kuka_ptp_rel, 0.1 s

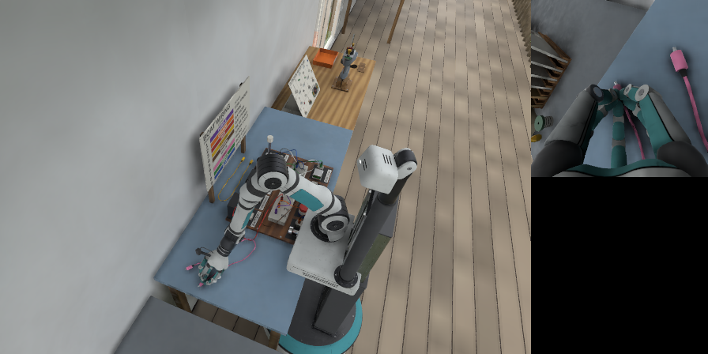R joints -25 39 127 126 37 16, 482 333 821, 27 66 -70, -27 -64 -72, 8, tips 0 -10 145, 10 -3 145, 10 9 145, -9 9 146, -10 -4 145. Torso joints 663. Base. Camera 70 810 2196, 21 -62 -76, -93 -37 4

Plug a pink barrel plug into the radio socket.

PTP_REL {A1 -0.04, A2 -0.32, A3 0.11, A4 -0.18, A5 -0.13, A6 0.28}
GRIP(0.0)
